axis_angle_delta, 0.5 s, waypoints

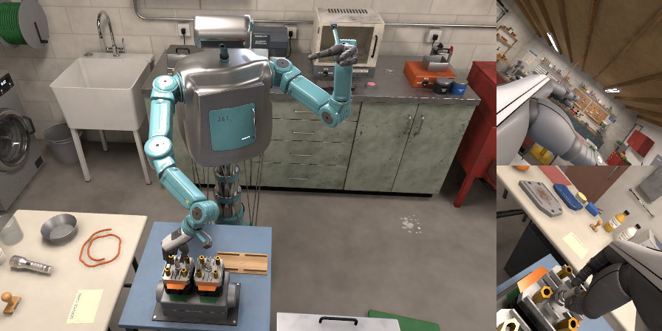R 570 -357 997, 0 -1 -100, -22 -98 1, 7, tips 13 32 124, 17 62 125, 7 44 69. L 512 152 1592, 27 -96 5, -92 -28 -27, 96, tips 15 12 123, 21 -106 124, 4 -106 125. Base. Camera 1383 -418 2015, -73 28 -62, 36 93 0

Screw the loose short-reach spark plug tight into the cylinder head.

right position: 0.0 0.0 0.0; gripper: 1.2; thumb: 0.2 -0.4 0.0; index: -0.2 0.4 0.0; middle: -0.1 -0.1 0.5
left position: 0.0 0.0 0.0
base: 0.0 0.0 0.0
